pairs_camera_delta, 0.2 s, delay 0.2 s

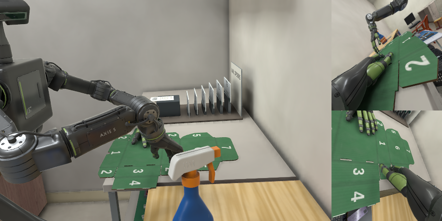R -12 184 868, -5 99 14, 62 -8 78, 21, tips 69 88 87, 31 119 116, 5 128 122, -20 120 117, -43 99 104. L -72 159 1186, 16 97 -18, -17 21 96, 32, tips 69 -90 83, 32 -132 108, 6 -142 113, -21 -133 108, -47 -112 94. Base. Camera 1272, -7 -95 -29

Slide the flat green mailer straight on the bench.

R: position x=-1 y=-13 z=-14 rotation rx=-0.9 ry=-3.8 rz=+0.0 grip=-2 thumb thumb_x=+0 thumb_y=+1 thumb_z=+0 index index_x=+0 index_y=+1 index_z=+0 middle middle_x=+2 middle_y=-4 middle_z=+2 ring ring_x=+0 ring_y=+0 ring_z=+0 little little_x=+0 little_y=+2 little_z=-2 | L: position x=+0 y=+17 z=+8 rotation rx=+3.2 ry=-0.4 rz=-0.1 grip=+4 thumb thumb_x=+0 thumb_y=+10 thumb_z=+11 index index_x=-1 index_y=+5 index_z=+3 middle middle_x=-1 middle_y=+9 middle_z=+6 ring ring_x=+1 ring_y=+6 ring_z=+4 little little_x=+0 little_y=+0 little_z=+0 | base forward=+0 left=+0 turn_left=+0.0
